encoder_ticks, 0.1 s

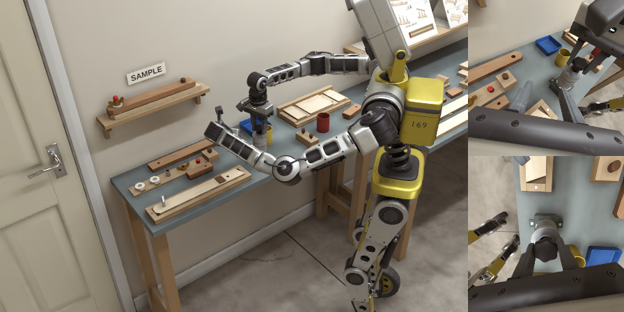R joints 80 11 -79 71 -102 95 -11, 509 -22 1001, 0 0 -100, 94 -35 0, 38. L joints 60 25 -42 61 -83 79 -66, 581 92 1029, 6 -80 -60, -100 -7 0, 48. Torso joints 480. Base. Camera -14 1486 2030, 32 -75 -59, -94 -35 -6
2962,2168,1147,2852,888,3131,1923,38,2725,2335,1572,2740,1107,2952,1299,48,480,0,0,2048

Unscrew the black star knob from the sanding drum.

2977,2171,1127,2860,901,3120,1613,0,2724,2336,1572,2743,1107,2951,1300,48,480,0,0,2048
